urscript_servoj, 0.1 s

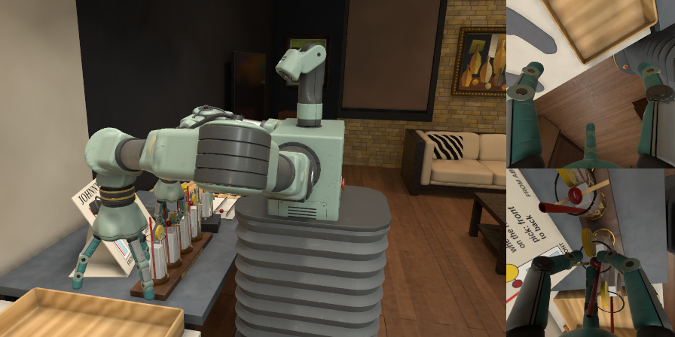R joints 97 14 -102 108 -131 110 107, 458 -43 179, 17 -19 -97, -65 71 -26, 23, tips 0 -22 147, 16 10 149, -15 10 149. L joints 1 110 0 124 -102 96 -87, 320 440 272, 0 0 -100, 0 -100 0, 142, tips 0 82 147, 71 -41 147, -71 -41 147. Torso joints 440. Base. Camera -65 1047 670, 21 -94 -26, -97 -22 1
servoj([1.6923, 0.2398, -1.7734, 1.8924, -2.2938, 1.9127, 1.8662]) # right
rq_move(213) # right
set_thumb([0.000, -0.022, 0.147]) # right
set_index([0.016, 0.010, 0.149]) # right
set_middle([-0.015, 0.010, 0.149]) # right
servoj([0.0217, 1.9112, 0.0027, 2.1641, -1.7818, 1.6807, -1.5150]) # left
rq_move(0) # left
set_thumb([0.000, 0.082, 0.147]) # left
set_index([0.071, -0.041, 0.147]) # left
set_middle([-0.071, -0.041, 0.147]) # left
set_torso([0.440])
set_base([0.000, 0.000, 0.0000])

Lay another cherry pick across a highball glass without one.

servoj([1.6936, 0.2378, -1.7724, 1.8897, -2.2922, 1.9137, 1.8649]) # right
rq_move(208) # right
set_thumb([0.000, -0.025, 0.147]) # right
set_index([0.018, 0.011, 0.149]) # right
set_middle([-0.017, 0.012, 0.149]) # right
set_base([0.000, 0.000, -0.0002])
